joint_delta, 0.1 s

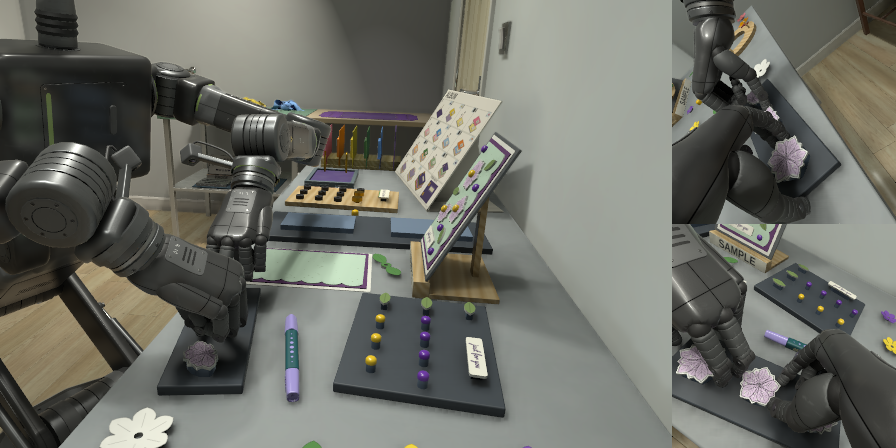R joints 78 45 -64 85 93 -62 1, 582 -164 31, -20 27 -94, 80 60 0, 5, tips 15 32 125, 15 61 126, 7 43 74, -10 41 66, -22 39 59. L joints 83 18 -74 91 71 -60 5, 523 -77 24, 3 -5 -100, -42 91 -6, 66, tips 15 -6 125, 24 -87 126, 6 -87 125, -10 -40 66, -22 -39 59. Torso joints 180. Base. Camera 956 -508 325, -50 80 -32, 84 54 3

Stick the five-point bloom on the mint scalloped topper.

R503500501502500497504497t502501499i500498500m499500500r500500499l500500500 L498496495492502495499503t500499500i500500500m500494501r500500500l500500500 B500500500
